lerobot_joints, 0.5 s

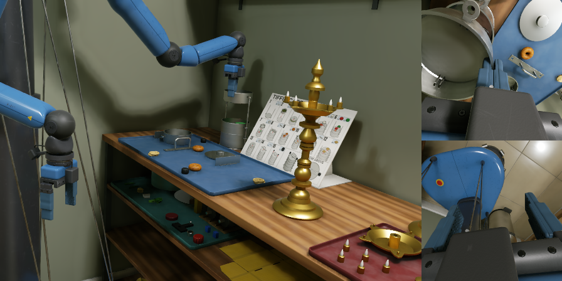R joints 0 -36 111 0 -74 0, 190 -216 842, 0 0 -100, 0 -100 0, 94. L joints 46 37 73 0 -110 -64, 469 621 1085, 0 0 -100, -31 -95 0, 4. Torso joints 836. Base. Camera 785 -1124 1308, -21 95 -24, 97 24 8
{"right_j1.pos": -0.1, "right_j2.pos": -36.4, "right_j3.pos": 110.8, "right_j4.pos": -0.3, "right_j5.pos": -74.5, "right_j6.pos": 0.1, "right_grip.pos": 100, "left_j1.pos": 46.1, "left_j2.pos": 37.5, "left_j3.pos": 72.5, "left_j4.pos": -0.2, "left_j5.pos": -109.8, "left_j6.pos": -64.0, "left_grip.pos": 4, "t1.pos": 836.4, "forward.pos": 0.0, "left.pos": 0.0, "turn_left.pos": 0.0}

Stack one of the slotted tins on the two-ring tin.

{"right_j1.pos": 0.0, "right_j2.pos": -36.4, "right_j3.pos": 110.8, "right_j4.pos": -0.2, "right_j5.pos": -74.5, "right_j6.pos": 0.1, "right_grip.pos": 100, "left_j1.pos": 46.1, "left_j2.pos": 36.8, "left_j3.pos": 71.6, "left_j4.pos": -0.2, "left_j5.pos": -108.1, "left_j6.pos": -64.5, "left_grip.pos": 0, "t1.pos": 836.4, "forward.pos": 0.0, "left.pos": 0.1, "turn_left.pos": 0.0}
